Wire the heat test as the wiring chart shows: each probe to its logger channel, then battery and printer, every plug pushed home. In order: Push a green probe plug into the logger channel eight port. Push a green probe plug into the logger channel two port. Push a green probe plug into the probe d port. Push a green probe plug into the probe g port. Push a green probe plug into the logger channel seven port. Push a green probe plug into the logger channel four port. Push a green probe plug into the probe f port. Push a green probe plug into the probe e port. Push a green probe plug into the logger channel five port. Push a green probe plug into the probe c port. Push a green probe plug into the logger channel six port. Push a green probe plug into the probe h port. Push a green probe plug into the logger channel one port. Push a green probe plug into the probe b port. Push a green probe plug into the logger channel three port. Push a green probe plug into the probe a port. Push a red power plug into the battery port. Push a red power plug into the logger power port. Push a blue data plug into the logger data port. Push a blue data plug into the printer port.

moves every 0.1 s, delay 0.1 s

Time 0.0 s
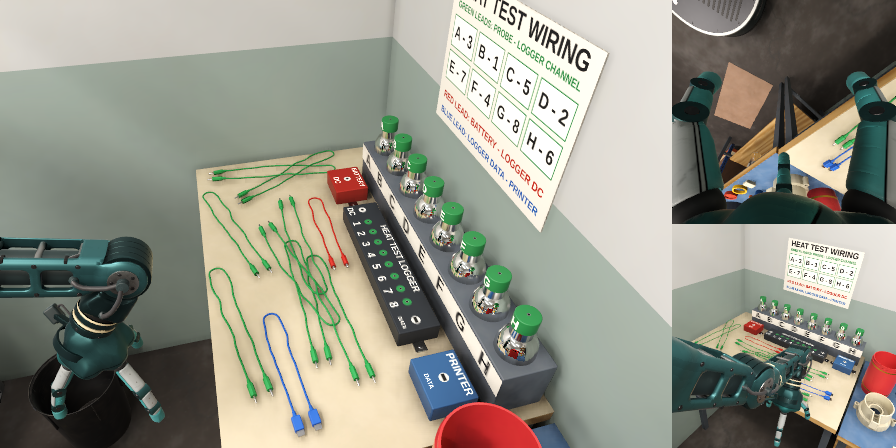C541 R419676354500600500588500547148t500416653i573542653m427542653e374594348

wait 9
R502499500501500499500
R509496501503502495500t500506500i495497500m505497500
R516494501506505491500t500512500i490494500m510494500
R515495498512513491500i490494500m510494500
R509498495518521492500t500509500i491495500m509495500
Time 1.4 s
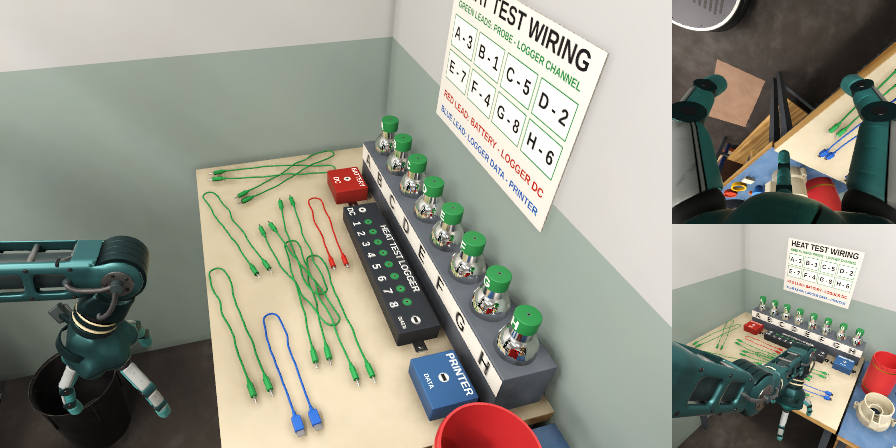C541 R424674355510599509592487538131t500426653i564537653m436537653e371598345

R503500491520528493500t500506500i491495500m509495500
R498502490520531495500t500505500i491495500m509495500
R491502490519533496500t500505500i491495500m509495500
R486501492518534497500t500507500i491495500m509495500
R480501493517533499500t500508500i490494500m510495500
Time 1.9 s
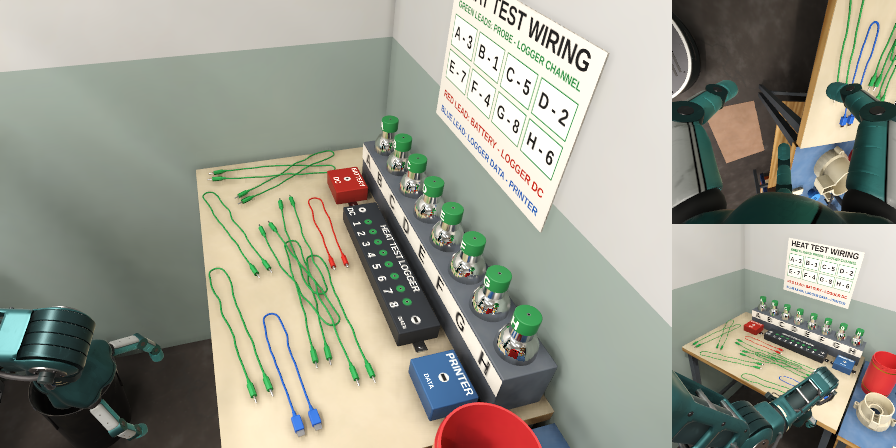C541 R422674350532590531594475475106t500435653i551530653m449530653e355609332

R476502494516532500500t500508500i490494500m510494500
R473503495516531502500t500508500i490494500m510494500
R471502496517530503500t500508500i490494495m510494495
R471500496518529504500t500508500i490494490m510494490
R470499497519529505500t500508500i490494486m510494486
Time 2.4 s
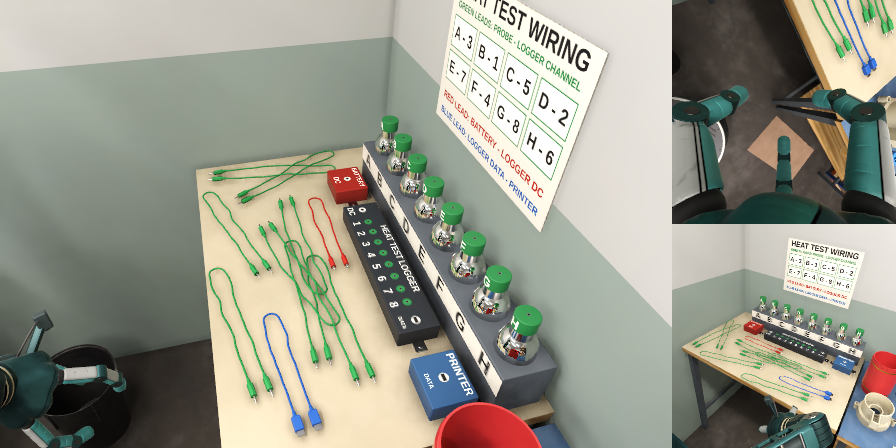C541 R408674348547582534563496422073t500448653i535520649m465520649e329618331

R471498497519529505500t500511495i490494488m510494488
R472498497519529506500t500512491i490494493m510494493
R473497497520528507500t500512488i491495497m509495497
R474497498520527507500t500512488i491495499m509495499
R477497498518525507500t500510492i495497499m505497499
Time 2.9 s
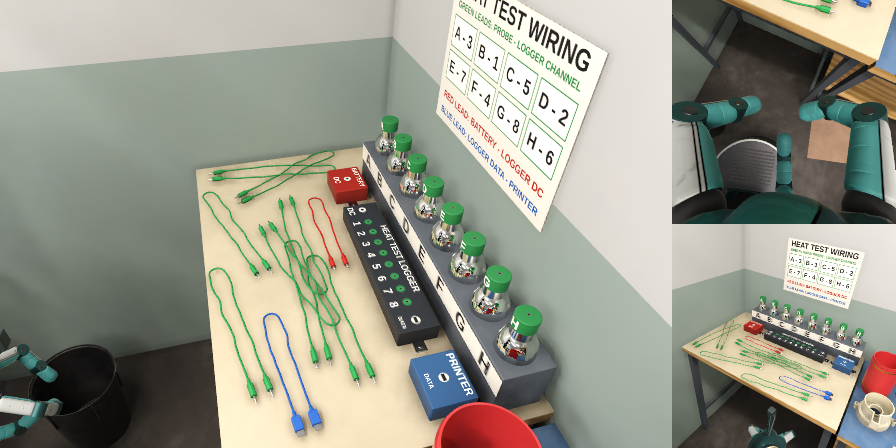C541 R394673346555575535513534407039t500466641i521512637m479512637e307619339

R480498499515522506500t500508496i495497500m505497500
R484498499513518505500t500506499
R488498500510514504500t500505500
R493499500505508502500t500505500
hold
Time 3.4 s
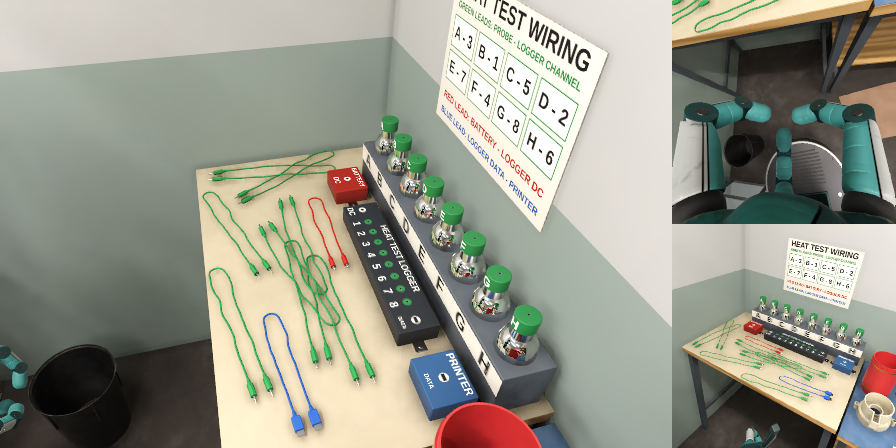C541 R386671345559573534482553417024t500476637i516509637m484509637e298616347

R500500500500500500500t500505497i494497496m506497496
R501500500t500502500i499500500m501500500
Rt500503499i497498498m504498498 B500500499
Rt500501501i503501501m498501501 B500500491
Ri502501501m498501501 B500500475
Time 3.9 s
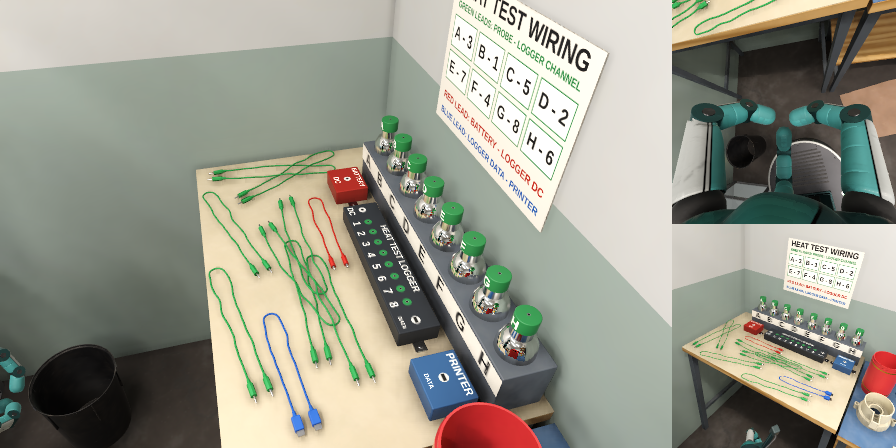C541 R386671345559573533482553417017t500481636i514508635m487508635e298616347

R500500499 B500500457
Rt500501500 B500500443
B500500435
B500500433
B500500436
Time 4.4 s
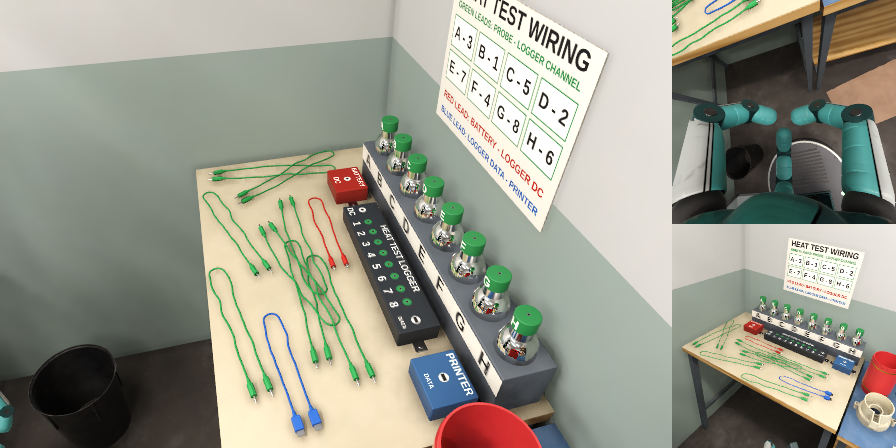C541 R388671326565573520465553422019t500482636i515509636m484509636e303617346

B500500446
B500500459
B500500476
B501500492
R500500501 B506500505
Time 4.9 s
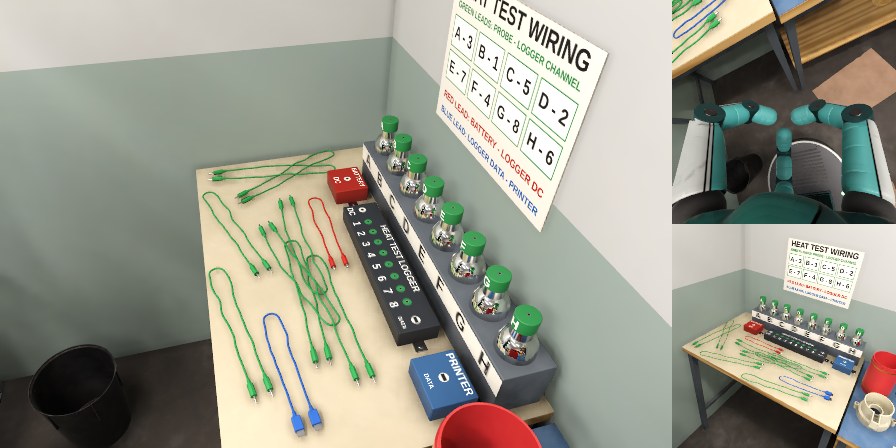C541 R388671314567573512455553428019t500482636i515509636m484509636e306617346

B513500515
B521500523
B529501530
R503501501 B536501537
B543502542
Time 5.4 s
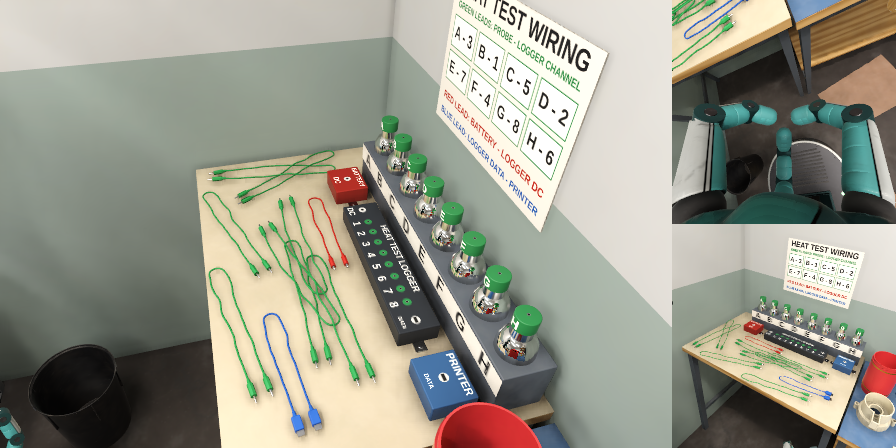C541 R400671325566573518462553424019t500482636i515509636m484509636e316616349

B549502548
B555503553
B559503558
B564504562
B567504566
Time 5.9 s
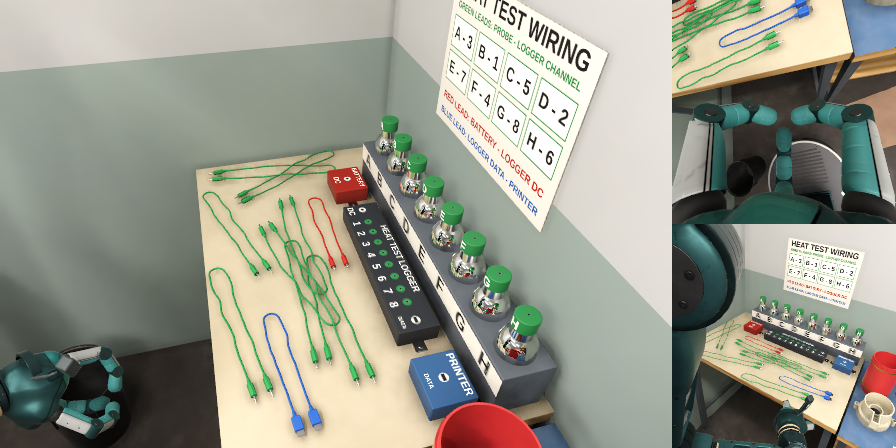C541 R427671353561573531478553418019t500482636i516509636m484509636e340616359

B570504568
B571505569
B572505571
B571505569
R499500501 B570505568
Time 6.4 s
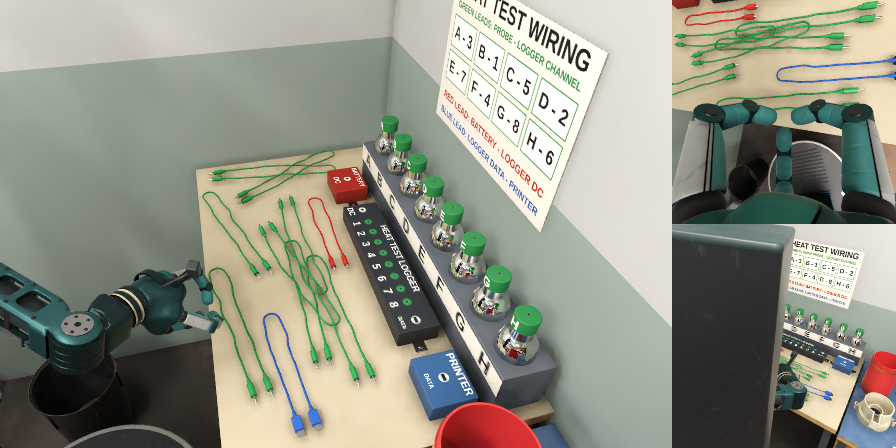C541 R453672397550573546501553415019t500482636i516509636m484509636e366616380

B568505566
B566504563
B562504559
B557504556
B552503551
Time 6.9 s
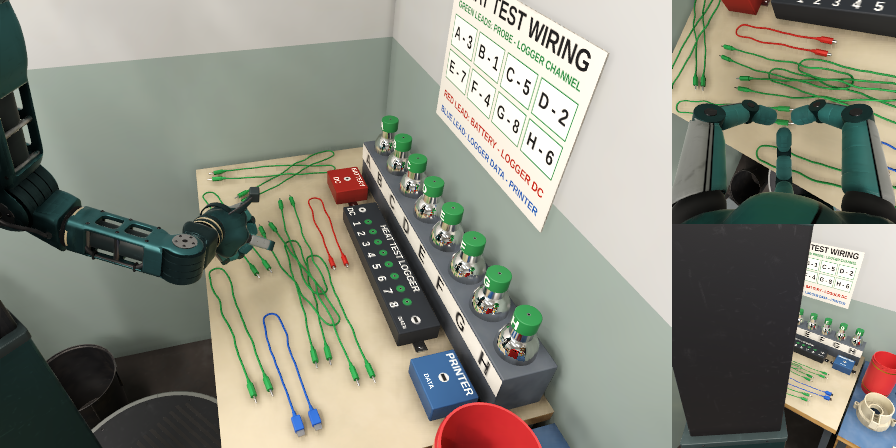C541 R465672442538573556521552417019t500482636i516509636m484509636e385616403

B546502543
B541502538
B533502532
B526501525
B518501516
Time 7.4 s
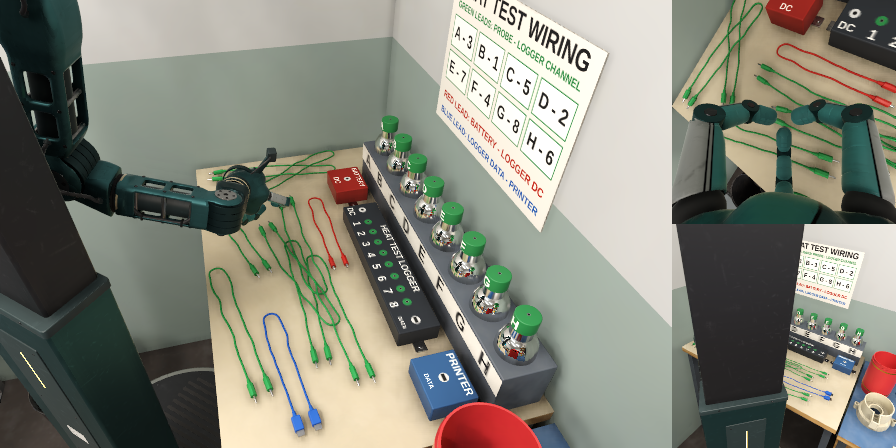C541 R467672468530574561532552421019t500482636i516509636m484509636e393616419

R500499497 B510501510
B504501502
B502501492
B505501478
B509501464
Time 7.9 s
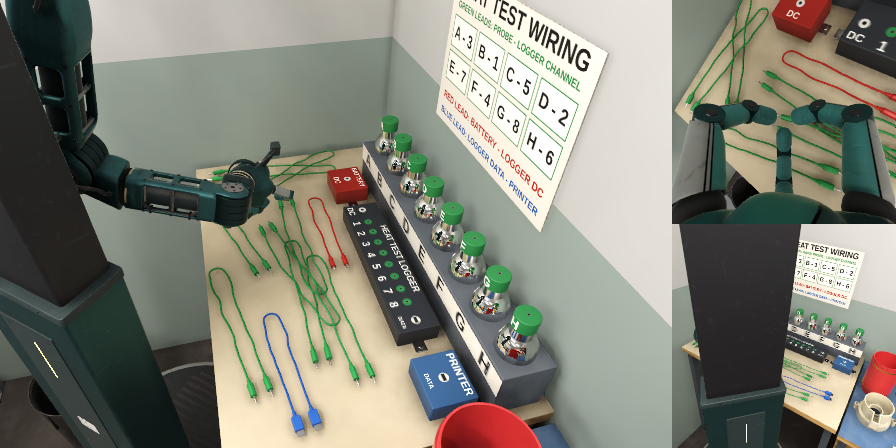C541 R469671469531573561531553421019t500482636i516509636m484509636e395616423

B512500449
B514500437
R501500500 B516500429
B517500424
B518499420
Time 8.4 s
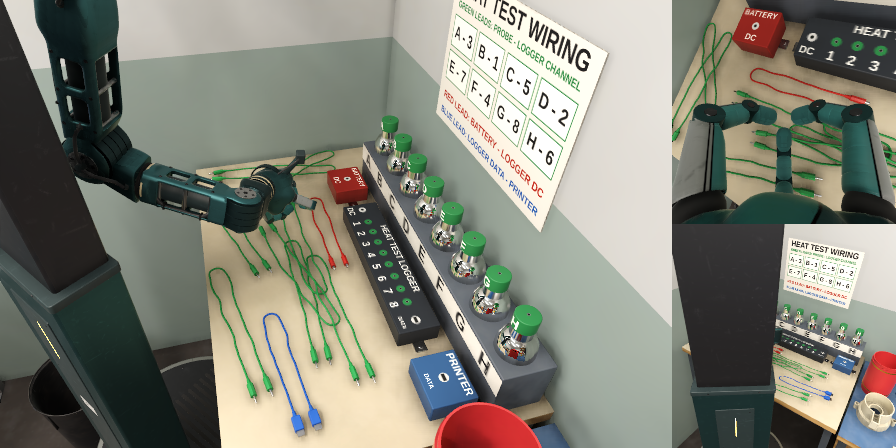C541 R488671459545573551511553416019t500482636i516509636m484509636e404617431

B518499419
B518499422
B516499429
B514500438
B511500450
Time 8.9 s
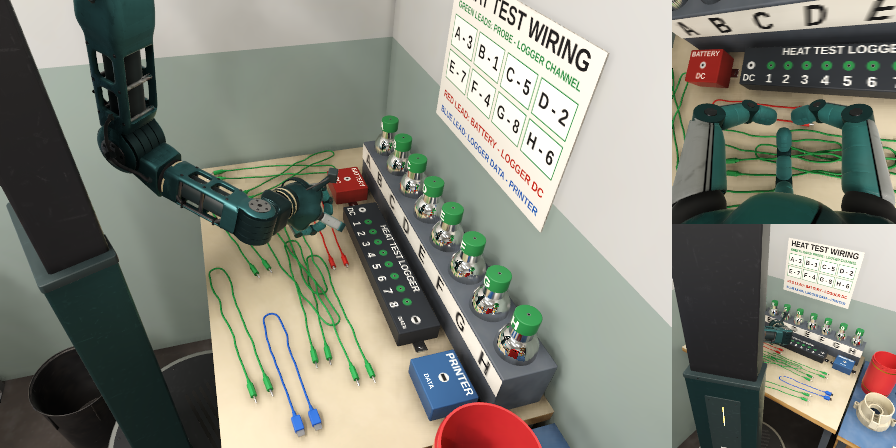C541 R503672446555573540491552415019t500482636i516509636m484509636e415617438

B509500463
B505500478
R500500501
hold
hold
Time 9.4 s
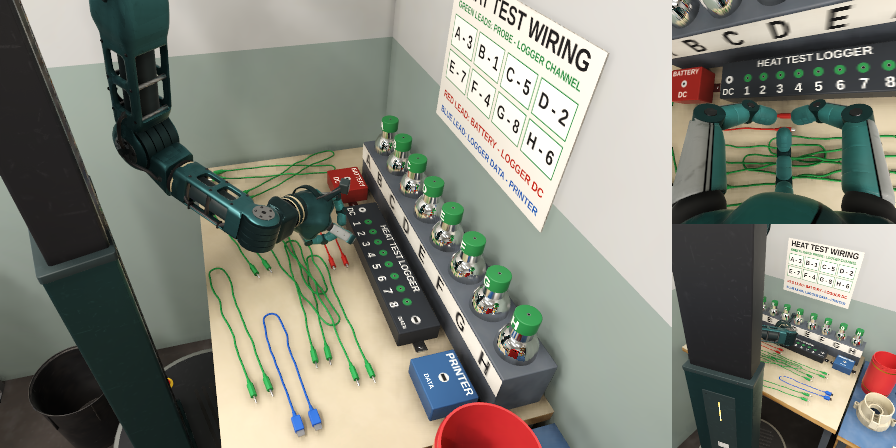C541 R507672441558573536485553416019t500482636i516509636m484509636e419617440

R499500500
hold
hold
hold
hold
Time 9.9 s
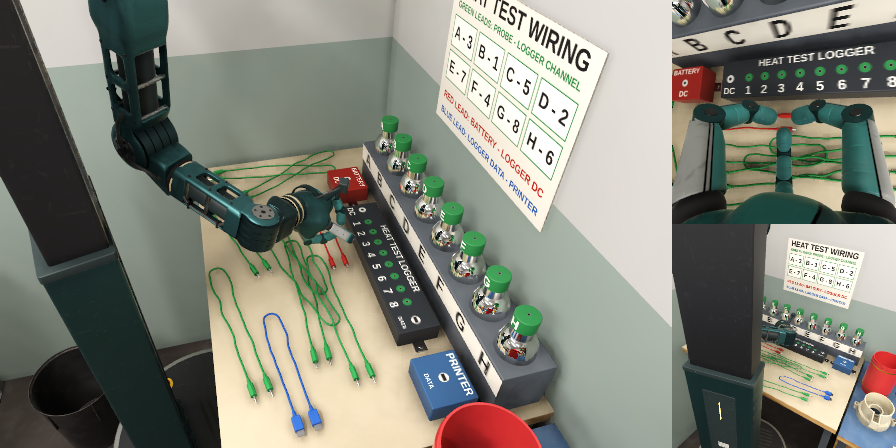C541 R507672441558573536485553416019t500482636i516509636m484509636e419616440

R503502490497502503500
R507504480494504505500
R510506471492506507500
R510507466490508509500
R510506461488510510500
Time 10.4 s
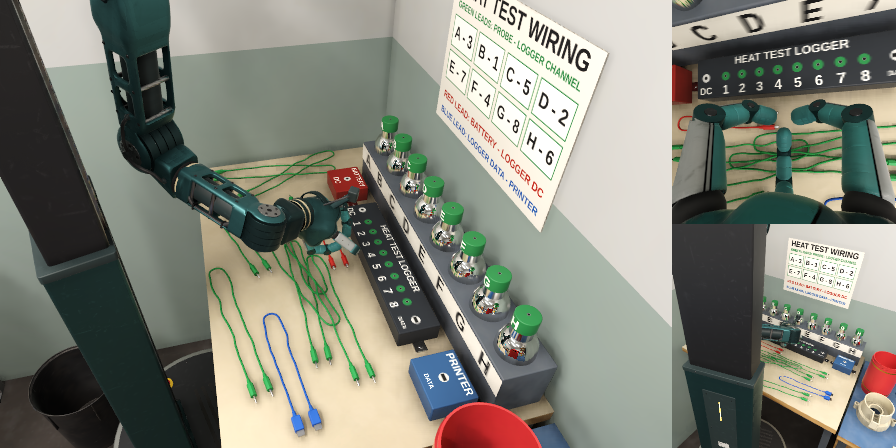C541 R510674429552582522473541413019t500482636i516509636m484509636e423618438

R509506458486511511500
R508507457485511511500
R507508458485511510500
R507509458485512509500
R508511457485512509500
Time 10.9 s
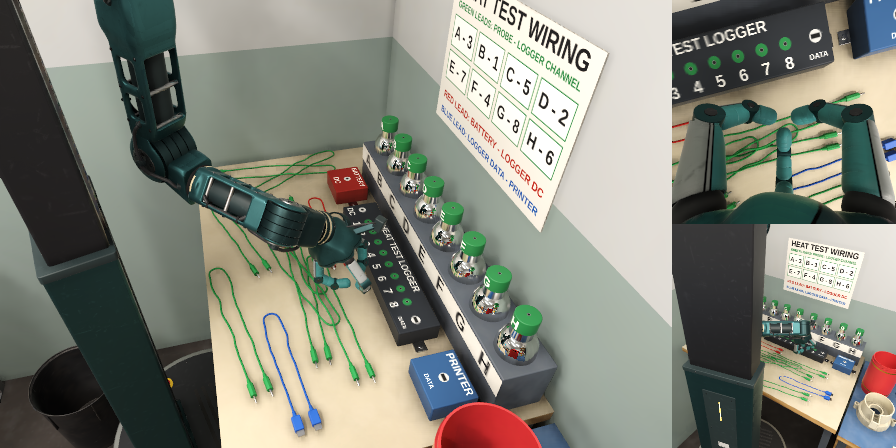C541 R514679405537592489450510414019t500482636i516509636m484509636e430619433

R507512458485512509500
R505512462485512508500
R504513468485512507500
R503513474487510506500
R503516482491506504500
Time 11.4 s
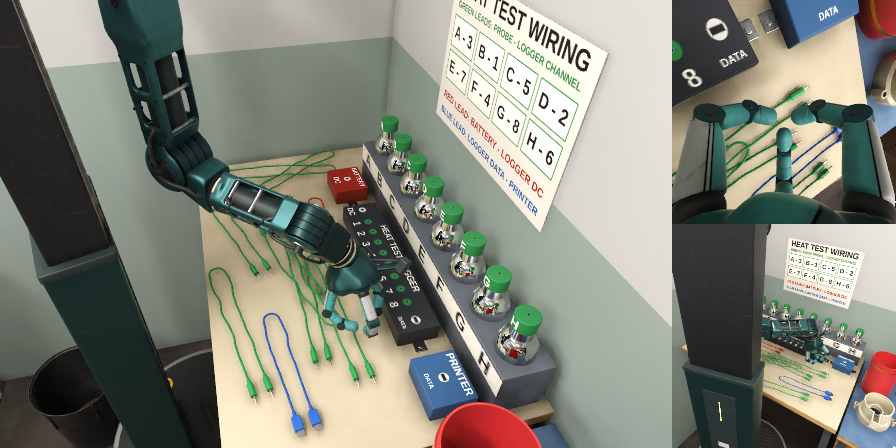C541 R517686385518589459434481428019t500482636i516509636m484509636e438619427

R502518489494503502500
R501512494
hold
hold
hold
R503500497503501491500
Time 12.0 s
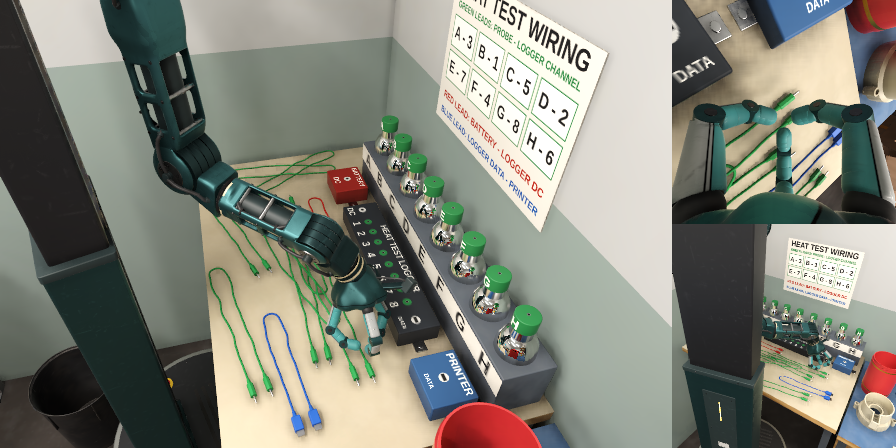C541 R517691382516587454432476431019t500482636i516509636m484509636e440619426

R506501493506501482500
R506501491507500478500
R507500491507500477500
R507500491507501477500
R507500492506501479500
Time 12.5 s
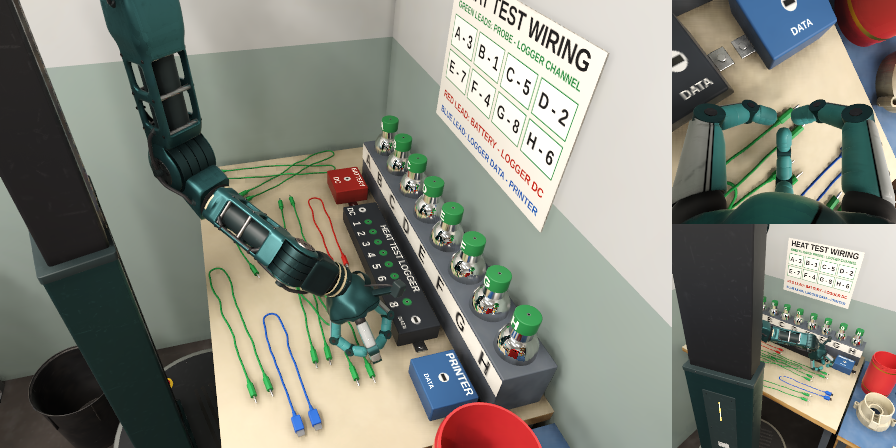C541 R522691378548581465429512431019t500482636i516509636m484509636e438619427

R505503495504501486500
R502506497
R500507500
R499507500
R496505500
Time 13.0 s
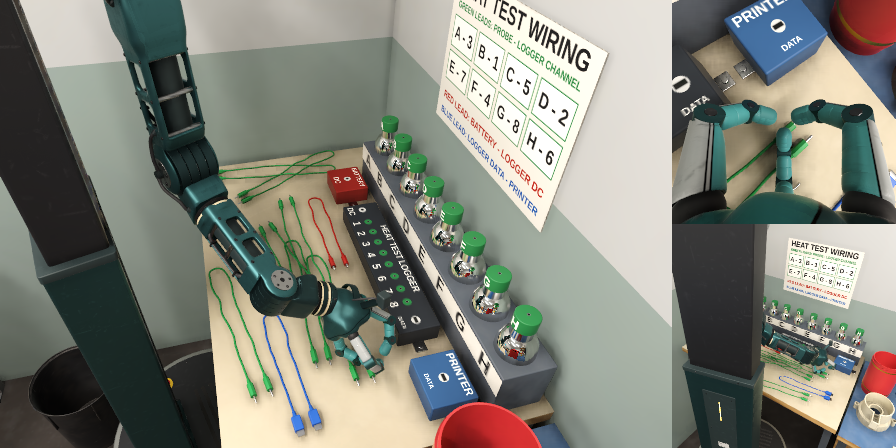C541 R523693377557575467430523432019t500482636i516509636m484509636e440619425

R492503500
R490502500
R490502500499500502500
R494504501497499510500
R499506502495499518500
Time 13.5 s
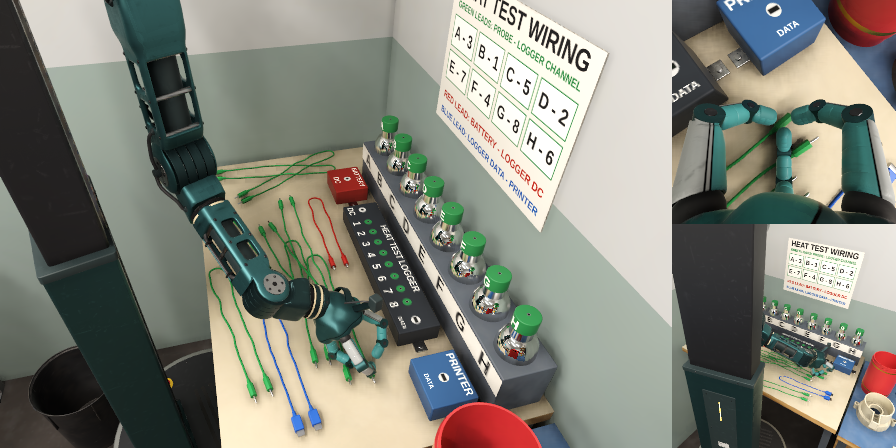C541 R519695377552578466429517431019t500482636i516509636m485509636e438619426

R502506502493500522500
R503506502493500522500m498501500
R503506502493500522500
R502506501493501521500m499500500
R500505501496501513500
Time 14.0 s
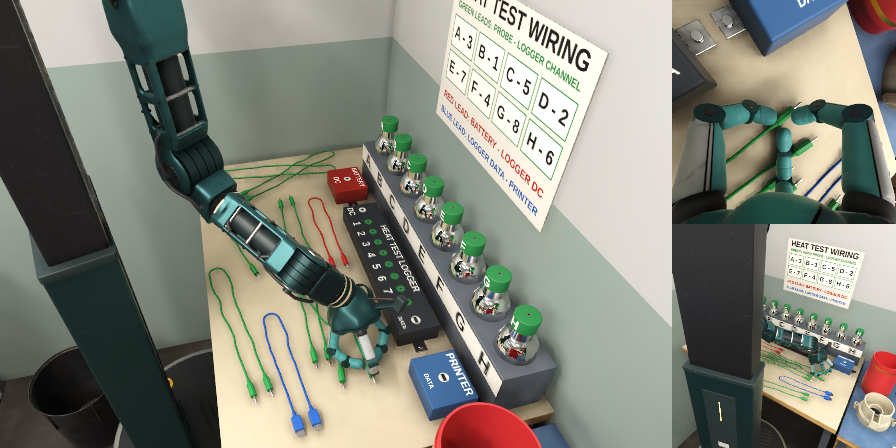C541 R519699377522587456430483431020t500482636i516509636m484509636e444619423

R500504500
R499503500
R499502500500500500500m500500501
hold
hold
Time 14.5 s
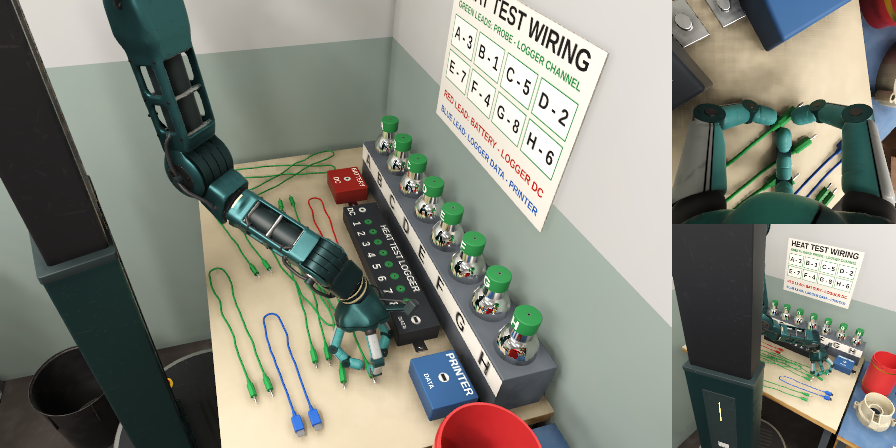C541 R519700377514587454431475432019t500482636i516509636m485509636e446618423

Rt500499501
hold
Rt500500501i499500500m500500501
Rt500505500i496498500m504498500
hold
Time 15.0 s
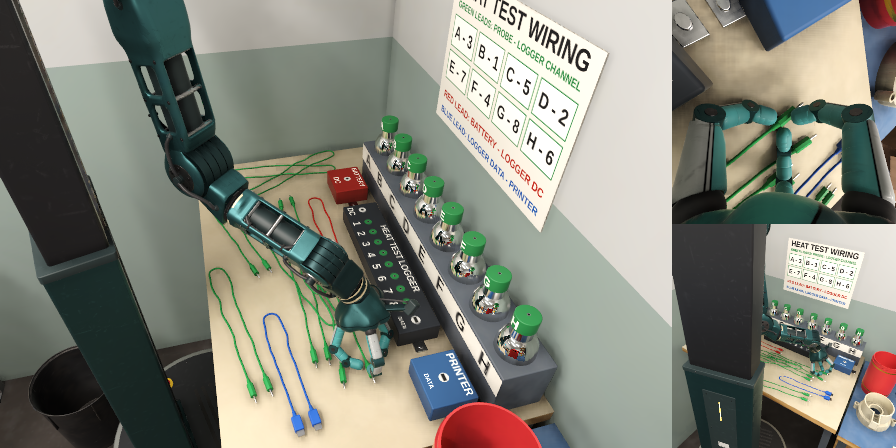C541 R519700377514587454431475432018t500483636i515509636m485509636e446619423

Rt500505500i496498500m504498500
Rt500499500i496498500m504498500
Rm499500500
Ri496497500
Ri495497500m500500499
